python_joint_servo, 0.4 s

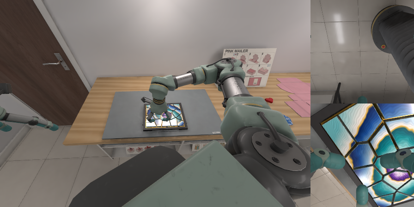R joints 82 54 -98 124 -132 96 -52, 396 -244 75, 0 0 -100, 7 -100 0, 51, tips 0 -33 134, 29 17 135, -29 17 135. L joints 106 49 -81 120 -116 129 -62, 395 221 316, 0 0 -100, 0 -100 0, 142, tips 0 82 147, 71 -41 147, -71 -41 147. Torso joints 429. Base. Head -31 48. Camera 94 -41 612, 57 -34 -75, -51 -86 0
right.servo_j([1.429, 0.936, -1.715, 2.159, -2.297, 1.684, -0.908])
right.gripper.move(0.051)
right.move_thumb(0.000, -0.033, 0.134)
right.move_index(0.029, 0.017, 0.135)
right.move_middle(-0.029, 0.017, 0.135)
left.servo_j([1.857, 0.854, -1.410, 2.096, -2.020, 2.249, -1.079])
left.gripper.move(0.142)
left.move_thumb(0.000, 0.082, 0.147)
left.move_index(0.071, -0.041, 0.147)
left.move_middle(-0.071, -0.041, 0.147)
torso.move(0.429)
base.move(0.000, 0.000, 0.000)
head.move(-0.539, 0.839)

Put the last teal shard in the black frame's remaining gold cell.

right.servo_j([1.574, 0.795, -1.652, 1.848, -2.157, 1.802, -0.990])
right.gripper.move(0.124)
right.move_thumb(0.000, -0.071, 0.146)
right.move_index(0.064, 0.037, 0.146)
right.move_middle(-0.064, 0.037, 0.146)
left.servo_j([1.856, 0.854, -1.410, 2.094, -2.021, 2.249, -1.080])
head.move(-0.537, 0.838)
